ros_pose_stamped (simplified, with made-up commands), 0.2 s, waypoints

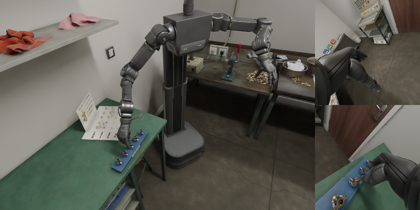R 388 -598 101, 0 0 -100, 76 -65 0, 6, tips 14 27 104, 13 55 106, 6 36 62, -8 34 55, -18 33 50. L 522 223 316, 0 0 -100, -100 0 0, 81, tips 13 10 103, 18 -89 104, 3 -90 105, -11 -90 102, -24 -88 86. Base. Camera 1047 -675 880, -71 30 -64, 44 90 -6
right_pose: {position: {x: 0.3883, y: -0.5980, z: 0.1008}, orientation: {x: -0.907, y: -0.421, z: 0.001, w: 0.001}}
right_gripper: {position: 0.0063}
right_thumb: {thumb_x: 0.0136, thumb_y: 0.0267, thumb_z: 0.1036}
right_index: {index_x: 0.0127, index_y: 0.0550, index_z: 0.1056}
right_middle: {middle_x: 0.0056, middle_y: 0.0363, middle_z: 0.0619}
right_ring: {ring_x: -0.0081, ring_y: 0.0338, ring_z: 0.0552}
right_little: {little_x: -0.0179, little_y: 0.0332, little_z: 0.0503}
left_pose: {position: {x: 0.5221, y: 0.2228, z: 0.3161}, orientation: {x: 0.707, y: -0.707, z: 0.001, w: 0.001}}
left_gripper: {position: 0.0806}
left_thumb: {thumb_x: 0.0126, thumb_y: 0.0103, thumb_z: 0.1033}
left_index: {index_x: 0.0177, index_y: -0.0890, index_z: 0.1043}
left_middle: {middle_x: 0.0033, middle_y: -0.0895, middle_z: 0.1053}
left_ring: {ring_x: -0.0105, ring_y: -0.0901, ring_z: 0.1021}
left_little: {little_x: -0.0237, little_y: -0.0879, little_z: 0.0857}
base: {forward: 0.0000, left: 0.0000, turn_left: 0.000}

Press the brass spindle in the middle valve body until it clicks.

right_pose: {position: {x: 0.3871, y: -0.5979, z: 0.0902}, orientation: {x: -0.907, y: -0.421, z: 0.001, w: 0.002}}
right_gripper: {position: 0.0092}
right_thumb: {thumb_x: 0.0123, thumb_y: 0.0234, thumb_z: 0.1050}
right_index: {index_x: 0.0127, index_y: 0.0550, index_z: 0.1054}
right_middle: {middle_x: 0.0048, middle_y: 0.0364, middle_z: 0.0614}
right_little: {little_x: -0.0177, little_y: 0.0332, little_z: 0.0505}
left_pose: {position: {x: 0.5233, y: 0.2222, z: 0.3156}, orientation: {x: 0.707, y: -0.707, z: 0.000, w: 0.001}}
base: {forward: -0.0001, left: 0.0001, turn_left: 0.000}
